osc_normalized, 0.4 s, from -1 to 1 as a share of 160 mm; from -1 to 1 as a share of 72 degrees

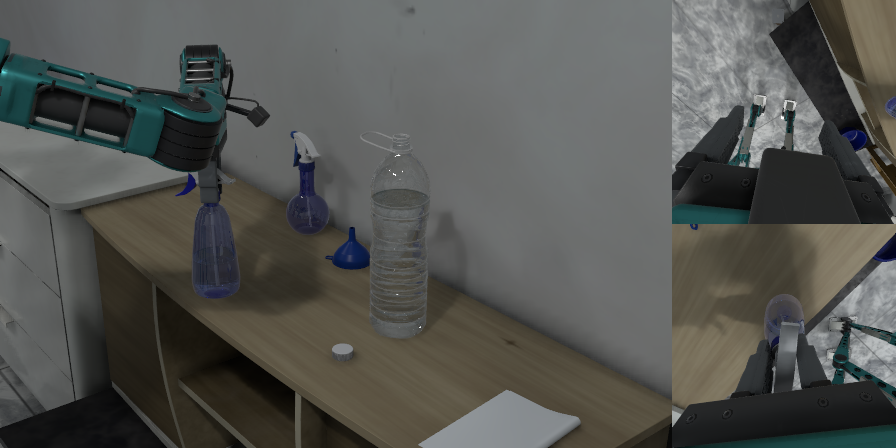R 432 -444 182, 0 0 -100, -99 -11 0, 30. L 472 -15 325, 0 0 -100, 0 -100 0, 94. Camera -956 -847 724, 91 13 -39, 14 -99 -1

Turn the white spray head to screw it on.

[0.001, 0.000, -0.025, 0.000, 0.001, -0.112, 1.00, 0.000, 0.000, 0.000, 0.000, 0.000, 0.000, -1.00]
